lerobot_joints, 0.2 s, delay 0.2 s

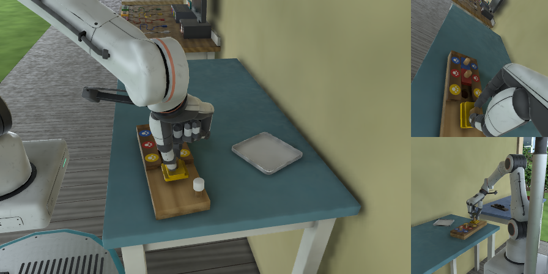R joints 34 8 109 13 91 -145, 488 -125 79, 3 3 -100, 36 93 4, 4, tips 22 49 176, 22 84 178, 9 64 89, -15 61 80, -31 60 72. Torso joints 373. Base. Camera 445 -684 489, 16 83 -54, 98 -18 3
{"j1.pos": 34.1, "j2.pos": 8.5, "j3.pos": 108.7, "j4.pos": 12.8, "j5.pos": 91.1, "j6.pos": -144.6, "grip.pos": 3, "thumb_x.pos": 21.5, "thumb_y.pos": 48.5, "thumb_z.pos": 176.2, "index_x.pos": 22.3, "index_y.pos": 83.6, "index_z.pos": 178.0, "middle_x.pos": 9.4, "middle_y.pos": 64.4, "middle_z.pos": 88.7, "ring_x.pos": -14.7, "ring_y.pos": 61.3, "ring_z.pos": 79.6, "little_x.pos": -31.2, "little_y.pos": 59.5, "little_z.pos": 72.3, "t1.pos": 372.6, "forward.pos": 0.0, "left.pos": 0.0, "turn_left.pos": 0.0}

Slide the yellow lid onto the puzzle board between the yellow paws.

{"j1.pos": 34.2, "j2.pos": 9.7, "j3.pos": 109.2, "j4.pos": 12.5, "j5.pos": 90.1, "j6.pos": -145.1, "grip.pos": 0, "thumb_x.pos": 22.3, "thumb_y.pos": 56.5, "thumb_z.pos": 173.7, "index_x.pos": 23.3, "index_y.pos": 76.5, "index_z.pos": 175.8, "middle_x.pos": 9.3, "middle_y.pos": 64.4, "middle_z.pos": 88.5, "ring_x.pos": -15.0, "ring_y.pos": 61.9, "ring_z.pos": 79.2, "little_x.pos": -30.3, "little_y.pos": 58.8, "little_z.pos": 72.3, "t1.pos": 372.6, "forward.pos": -0.1, "left.pos": -0.2, "turn_left.pos": 0.0}
